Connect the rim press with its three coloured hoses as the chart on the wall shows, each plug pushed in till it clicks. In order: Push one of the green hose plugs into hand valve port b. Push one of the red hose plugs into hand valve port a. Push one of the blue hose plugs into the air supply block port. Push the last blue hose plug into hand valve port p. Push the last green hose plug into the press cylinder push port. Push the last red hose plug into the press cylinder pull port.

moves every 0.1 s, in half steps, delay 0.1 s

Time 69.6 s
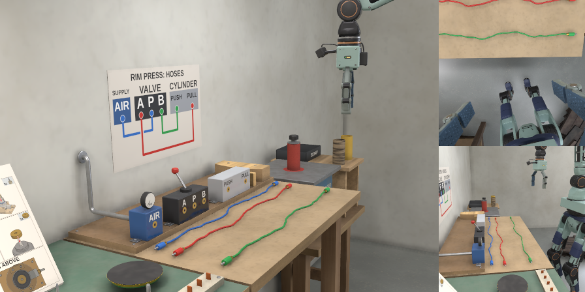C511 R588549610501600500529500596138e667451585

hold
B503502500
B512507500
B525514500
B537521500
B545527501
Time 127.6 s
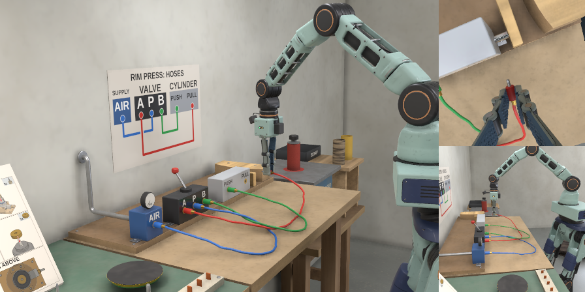C511 R536608678500600500558500581014e579485622

R457542499500494500500
R477526507
hold
hold
hold
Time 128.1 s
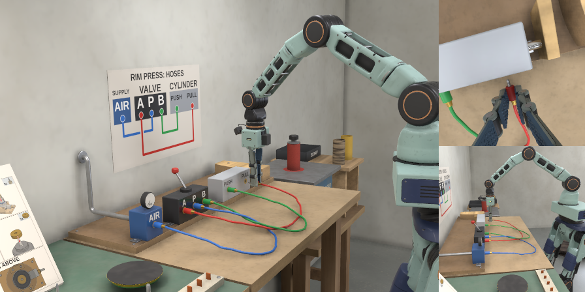C511 R526616676500600500552500586014e573492623

R500500500
hold
R496500504
R489498514501500502500
R487498518
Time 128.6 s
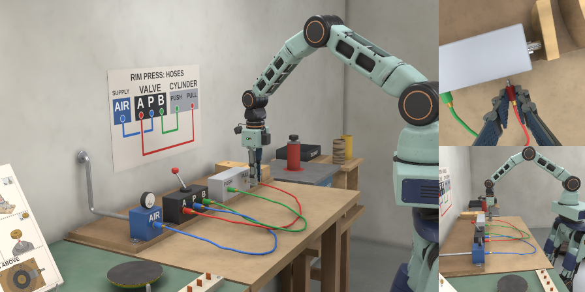C511 R525616676500600500552500586014e573493623

R488500515
R489500510
R488500506
R489500505
hold
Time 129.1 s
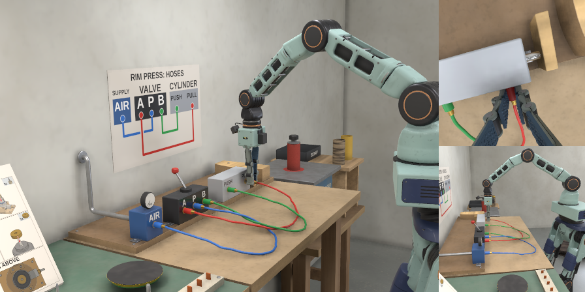C511 R523615679500600500552500585014e571496625

hold
hold
R485500510502500504500
R474500515504500507500
R469500518505500506500
R463500523506500508500
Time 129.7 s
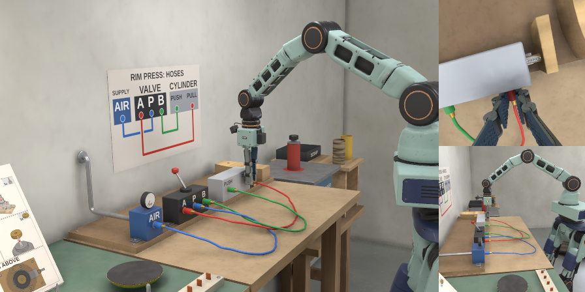C511 R522616680499600500552500585014e571497626

R459500525
R463500523
R472500516506500508500
R485500510504500504500
R495500503504500503500
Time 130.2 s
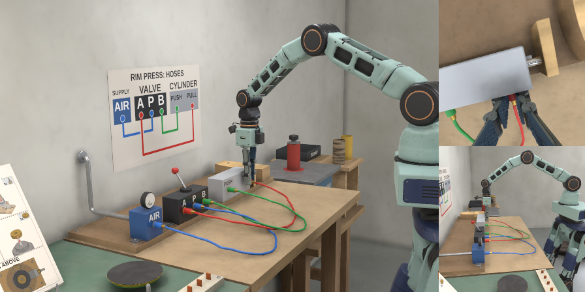C511 R521616680500600500552500585014e570499626

R502500499503500501500
R504500498
hold
hold
R502500499500500500520
hold
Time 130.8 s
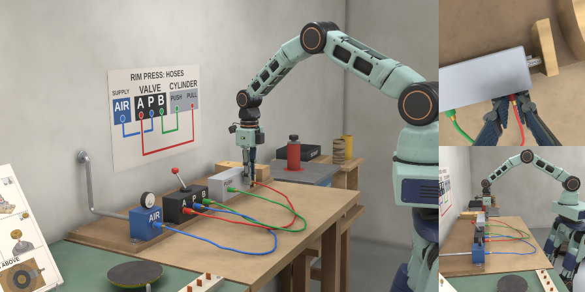C511 R521616680499600501552499585014e570497625

hold
hold
hold
hold
R504474496
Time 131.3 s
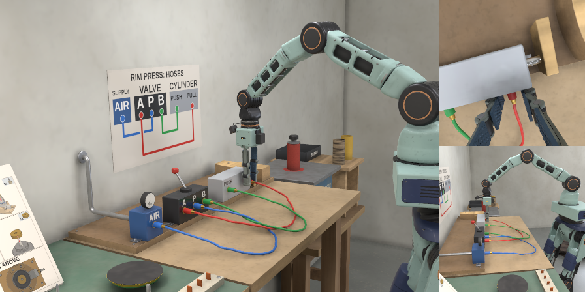C511 R521616680500600501552499585034e571497625

R510446493
R521422487
R533416481
R548420471
R562426462
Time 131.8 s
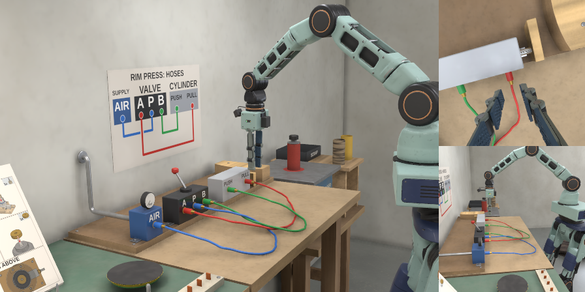C511 R527598677499600501552499585034e576486620

R567434459
R567438459497500499500
R554450466
R541462475
R522480486
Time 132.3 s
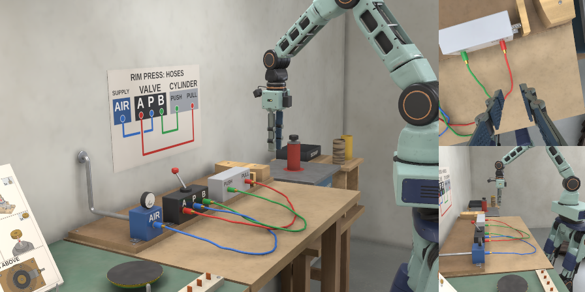C511 R543582667499600501552500585034e590468608

hold
hold
hold
hold
hold
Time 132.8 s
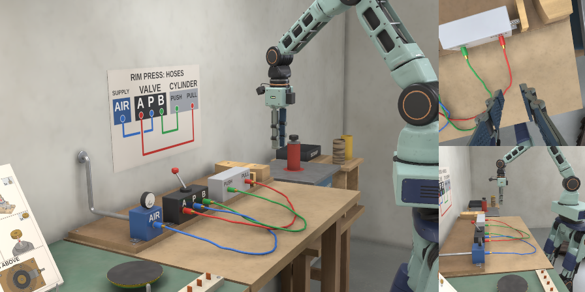C511 R545581666499600501552500585034e592465606

hold
hold
hold
hold
hold
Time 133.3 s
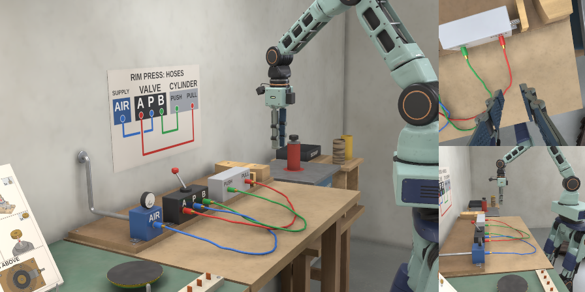C511 R545581666499600500552500585034e592466606

hold
hold
hold
hold
hold
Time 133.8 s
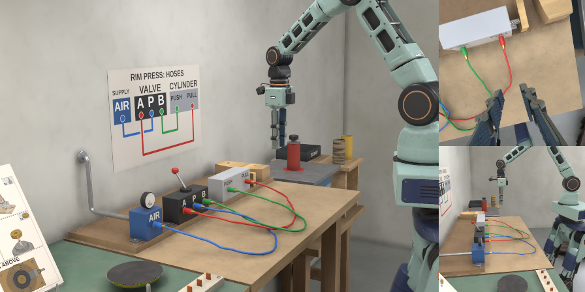C511 R545581666499600500552500585034e592466606

done
